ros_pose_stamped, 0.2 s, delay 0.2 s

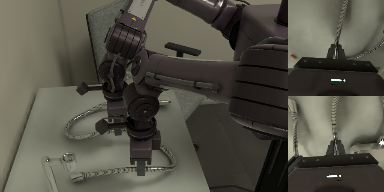R 476 -39 63, 0 0 -100, 0 -100 0, 12. L 424 116 64, 1 0 -100, -11 -99 0, 12. Camera 469 597 624, -9 -81 -57, -99 11 0
right_pose: {position: {x: 0.4760, y: -0.0393, z: 0.0626}, orientation: {x: -1.000, y: 0.000, z: -0.002, w: 0.000}}
right_gripper: {position: 0.0120}
left_pose: {position: {x: 0.4238, y: 0.1157, z: 0.0642}, orientation: {x: 0.998, y: -0.055, z: 0.004, w: 0.000}}
left_gripper: {position: 0.0119}

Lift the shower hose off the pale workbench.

right_pose: {position: {x: 0.4677, y: -0.0836, z: 0.1417}, orientation: {x: -1.000, y: 0.021, z: -0.002, w: 0.000}}
right_gripper: {position: 0.0000}
left_pose: {position: {x: 0.4219, y: 0.0886, z: 0.1425}, orientation: {x: 1.000, y: -0.022, z: 0.004, w: -0.001}}
left_gripper: {position: 0.0000}
